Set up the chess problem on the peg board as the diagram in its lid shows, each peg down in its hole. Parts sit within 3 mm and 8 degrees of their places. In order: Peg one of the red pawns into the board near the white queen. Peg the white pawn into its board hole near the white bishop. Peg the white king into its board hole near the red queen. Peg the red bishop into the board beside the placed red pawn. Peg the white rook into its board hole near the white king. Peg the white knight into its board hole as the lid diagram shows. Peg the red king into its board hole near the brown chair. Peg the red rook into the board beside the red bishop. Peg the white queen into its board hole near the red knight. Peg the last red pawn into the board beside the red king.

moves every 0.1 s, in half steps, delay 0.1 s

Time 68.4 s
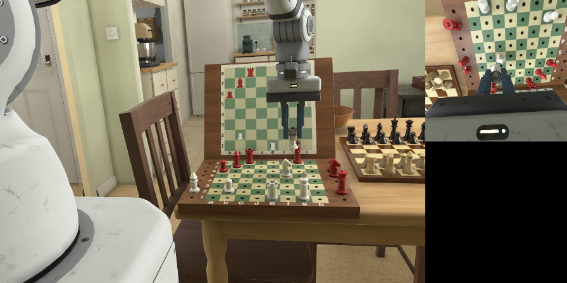C516 R548558433500600500401500517019e504444374

R532552490
R509538496
R502522499
hold
hold
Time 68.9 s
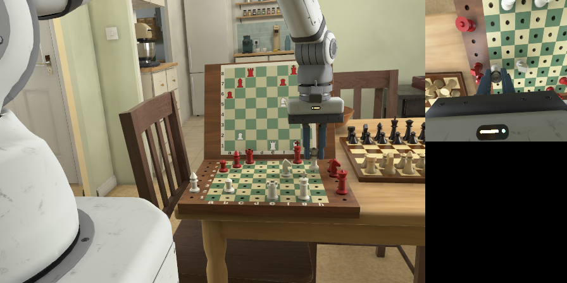C516 R552567432500600500401500517019e508449375

R500500500
hold
hold
R500504500
R500508500
R500512500
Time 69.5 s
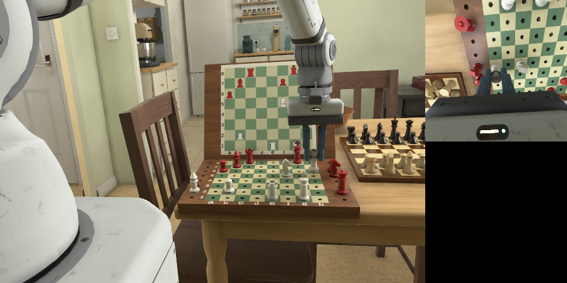C516 R552568432500600500401500517019e508450375

R500512500
R499512498
R500514500
R500516500
R500514500
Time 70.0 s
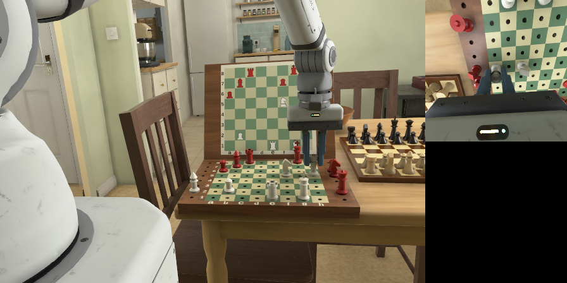C516 R552571432500600500401500517019e509452376

R500510500
hold
hold
R500506500500500500511
R500502500
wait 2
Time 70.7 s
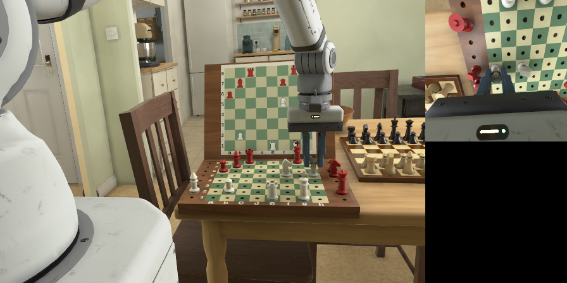C516 R552571432500600500401500517023e509452376

hold
hold
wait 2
R500492500
R500484500
R500466500
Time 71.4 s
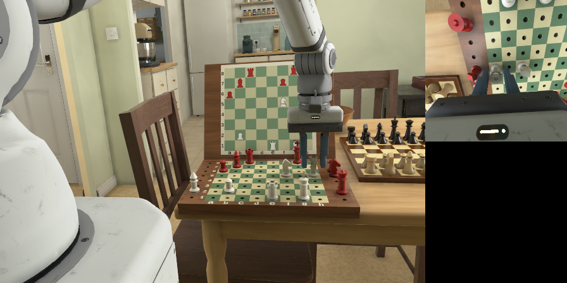C516 R552570432500600500401500517030e508451376

R503450500500500500495
R510444503
R517454507
R531472512
R542492517
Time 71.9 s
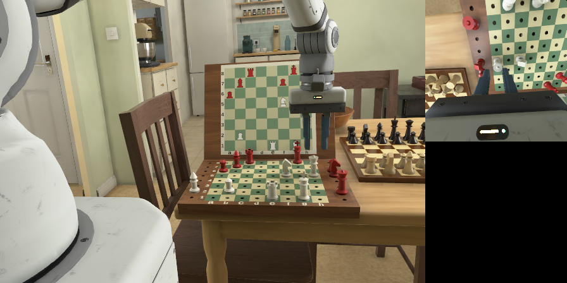C516 R556559434500600500401500517025e508447374

R547504518
R542506517
R528504512
R515502507
R507502503
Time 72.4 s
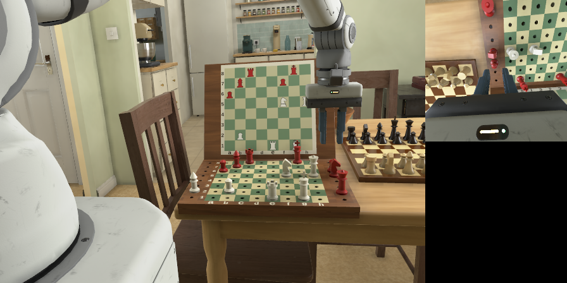C516 R564559437500600500401500517025e512455375

hold
hold
hold
R500512500
R500528500
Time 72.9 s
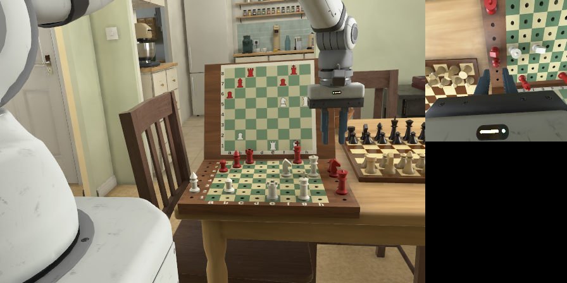C516 R565560437500600500401500517025e513456375

R499546498
R499552498
R499548498
R500536500
R500522500
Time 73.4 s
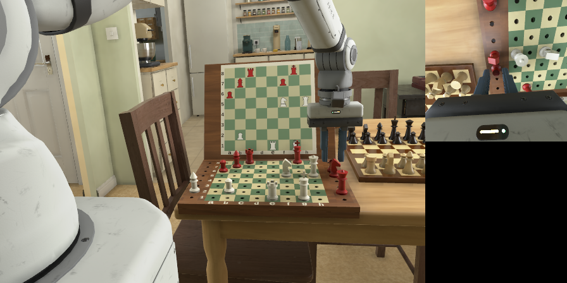C516 R564573437500600500401500517025e514463377

R500512500
hold
hold
R500500500500500500476
hold
hold
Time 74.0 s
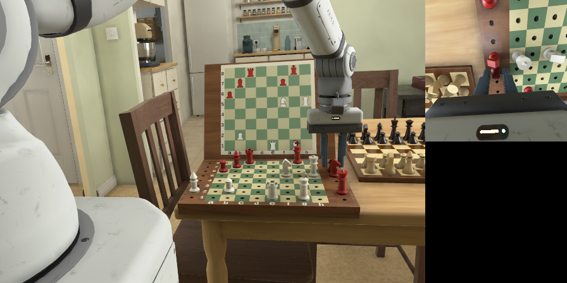C516 R564574437500600500401500517020e515464378

hold
hold
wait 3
R500492500
R500482500
R498460501
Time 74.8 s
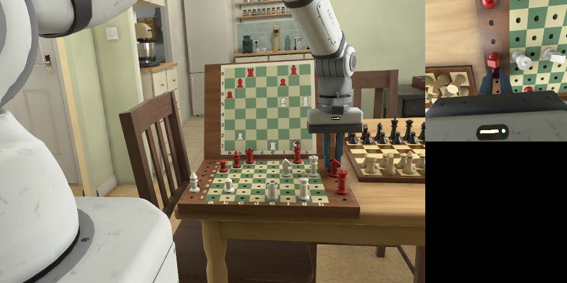C516 R564573437500600500401500517013e514463378

R492442503
R474446511
R450466523
R425492539
R409508545
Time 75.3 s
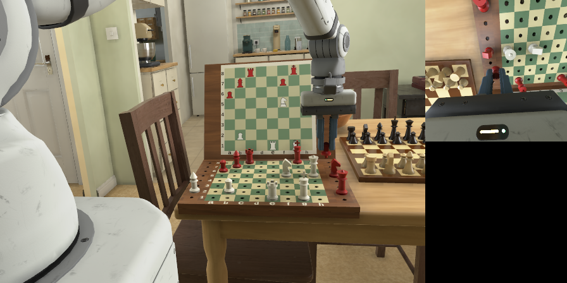C516 R558563441500600500401500517013e508455378

R411526541
R428534534
R456532521
R480520510
hold
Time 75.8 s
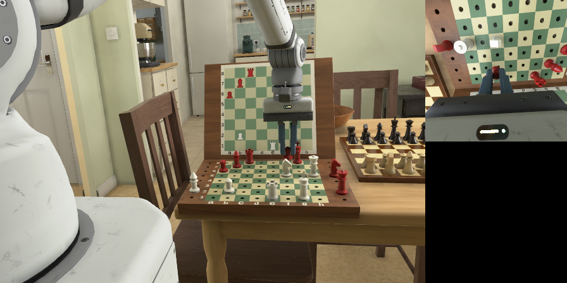C516 R540569449500600500401500517013e501457384

R500500500
hold
hold
R500504500
R499508498
R499512498
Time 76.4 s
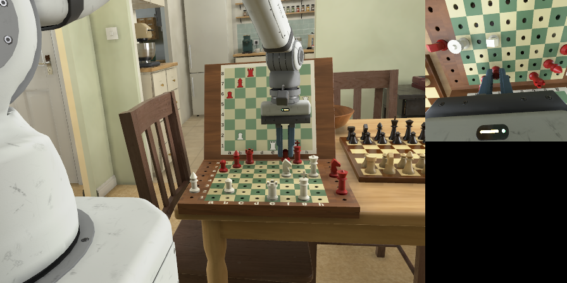C516 R540570449500600500401500517013e501458384

R500514500
R500514500
R500514500
R500514500
R500514500
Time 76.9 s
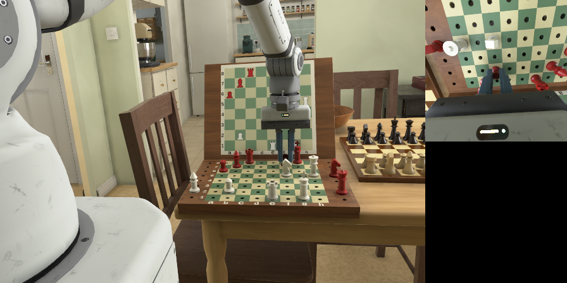C516 R540573449500600500401500517013e502460385

R500510500
hold
hold
R499504498500500500510
R500502500
hold
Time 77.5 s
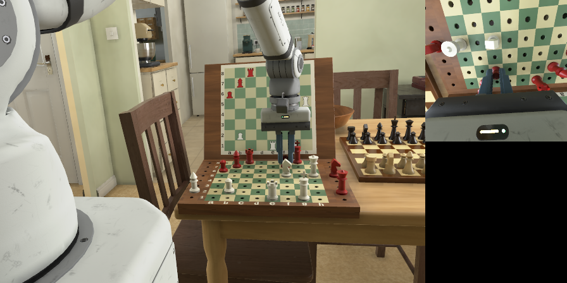C516 R540574449500600500401500517017e502460385

R500496500
hold
hold
hold
hold
R500486500
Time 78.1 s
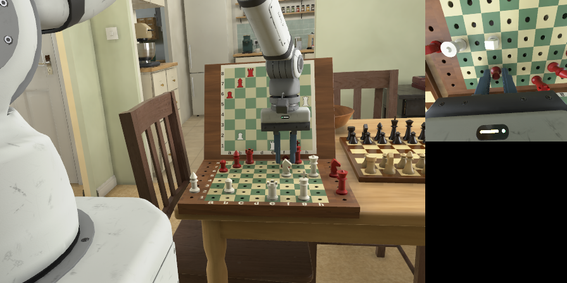C516 R540574449500600500401500517023e501460385

R500470500
R500446500
R500432497
R499420491
R495418479
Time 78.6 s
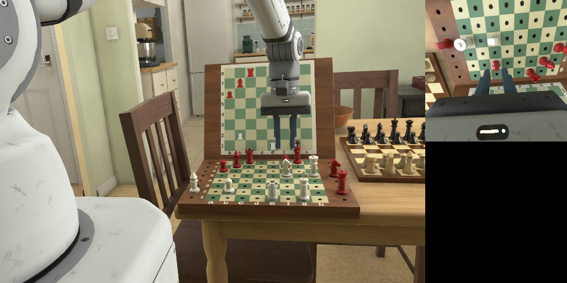C516 R540558448500600500401500517023e500451382

R486418456
R478420435
R474418423
R475422420
R475438420
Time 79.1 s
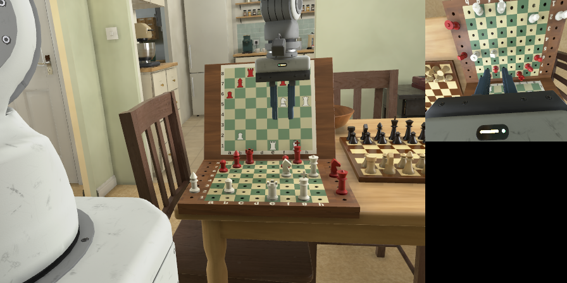C516 R534538431501600501401500517023e493429368

R475458424
R482478444
R490492465
hold
R499502496
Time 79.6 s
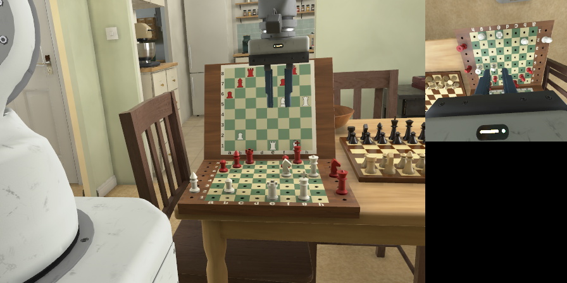C516 R531534421500600500401500517023e489420359

hold
hold
hold
hold
hold
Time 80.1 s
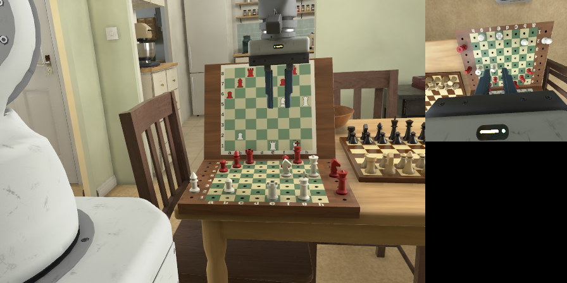C516 R531534421500600500401500517023e490420359

hold
hold
hold
hold
hold
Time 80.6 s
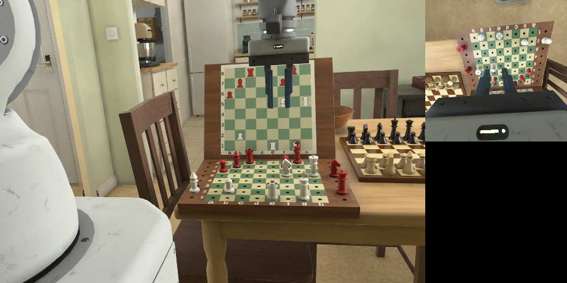C516 R531534421500600500401500517023e490420359

done
